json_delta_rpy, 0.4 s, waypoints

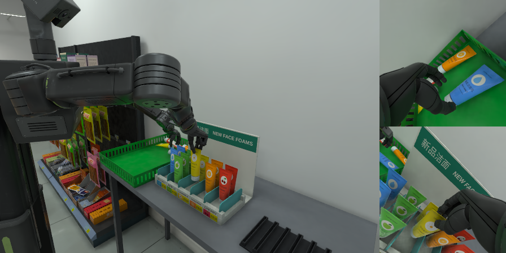R 540 -74 206, 3 2 -100, 90 44 4, 3, tips 12 29 104, 20 44 105, 5 45 105, -8 36 47, -18 35 43. L 553 305 85, -8 11 -99, -81 -59 0, 44, tips 13 -11 105, 20 -67 105, 5 -68 106, -8 -34 56, -18 -32 49. Base. Camera 253 -796 535, 32 90 -28, 94 -33 1

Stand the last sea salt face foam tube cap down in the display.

{"right": {"position": {"x": 2.3, "y": 1.8, "z": -10.4}, "rotation": {"roll": 0.1, "pitch": -0.2, "yaw": -0.1}, "grip": 0.00, "thumb": {"thumb_x": 1.3, "thumb_y": 12.1, "thumb_z": -4.4}, "index": {"index_x": -1.6, "index_y": -7.0, "index_z": -2.8}, "middle": {"middle_x": -0.7, "middle_y": -6.0, "middle_z": -3.3}, "ring": {"ring_x": -0.1, "ring_y": -0.4, "ring_z": 0.1}, "little": {"little_x": 0.3, "little_y": 0.1, "little_z": 0.1}}, "left": {"position": {"x": -0.2, "y": -0.1, "z": 0.0}, "thumb": {"thumb_x": 0.1, "thumb_y": 0.8, "thumb_z": 0.0}, "index": {"index_x": 0.0, "index_y": 0.3, "index_z": 0.0}, "middle": {"middle_x": 0.0, "middle_y": -0.1, "middle_z": 0.0}, "ring": {"ring_x": 0.0, "ring_y": 0.0, "ring_z": 0.1}, "little": {"little_x": 0.2, "little_y": 0.0, "little_z": 0.1}}, "base": {"forward": 0.1, "left": 0.1, "turn_left": 0.0}}
